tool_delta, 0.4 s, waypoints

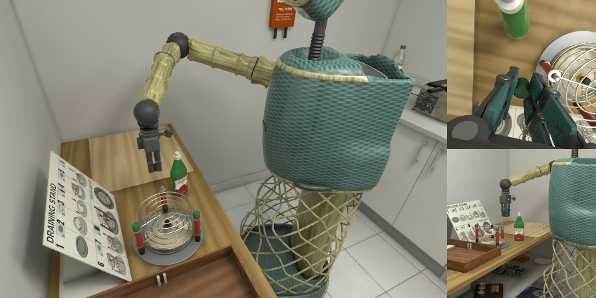R -257 639 851, 0 100 1, 31 1 -95, 19. Base. Camera 845, 1 55 84, 100 -2 0

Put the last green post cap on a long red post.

R500557490499500502481 B500500500
